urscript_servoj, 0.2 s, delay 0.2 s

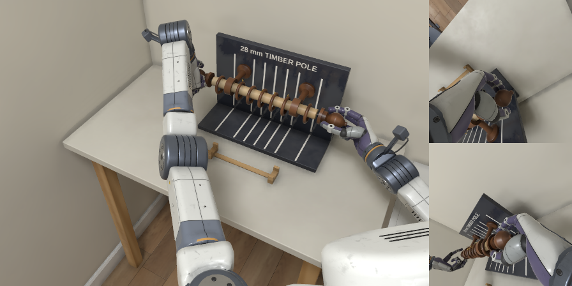R joints 57 12 -58 81 25 -20 120, 680 147 179, 13 99 0, 99 -13 -7, 42, tips 15 18 124, 24 75 126, 6 75 125, -10 40 66, -22 39 60. L joints 82 35 -10 33 29 -97 150, 729 548 186, 84 -12 -52, 52 -6 85, 43, tips 15 -18 124, 24 -76 125, 7 -76 125, -10 -40 65, -22 -40 59. Torso joints 636. Base. Camera -138 130 866, 65 28 -71, 38 -93 -2
servoj([0.9898, 0.2034, -1.0118, 1.4143, 0.4350, -0.3469, 2.0915]) # right
rq_move(142) # right
set_thumb([0.015, 0.018, 0.124]) # right
set_index([0.024, 0.075, 0.126]) # right
set_middle([0.006, 0.075, 0.125]) # right
set_ring([-0.010, 0.040, 0.066]) # right
set_little([-0.022, 0.039, 0.060]) # right
servoj([1.4286, 0.6047, -0.1803, 0.5817, 0.4984, -1.6968, 2.6188]) # left
rq_move(141) # left
set_thumb([0.015, -0.018, 0.124]) # left
set_index([0.024, -0.076, 0.125]) # left
set_middle([0.007, -0.076, 0.125]) # left
set_ring([-0.010, -0.040, 0.065]) # left
set_little([-0.022, -0.040, 0.059]) # left
set_torso([0.636])
set_base([0.000, 0.000, 0.0000])

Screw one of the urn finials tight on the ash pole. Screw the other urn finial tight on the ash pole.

servoj([0.9849, 0.2009, -1.0045, 1.4154, 0.4292, -0.3510, 2.0933]) # right
rq_move(141) # right
set_index([0.024, 0.076, 0.125]) # right
set_little([-0.021, 0.039, 0.060]) # right
servoj([1.4287, 0.6033, -0.1828, 0.5807, 0.4951, -1.6966, 2.6190]) # left
rq_move(142) # left
set_ring([-0.010, -0.041, 0.066]) # left
set_little([-0.021, -0.039, 0.060]) # left
set_base([0.000, 0.000, -0.0004])
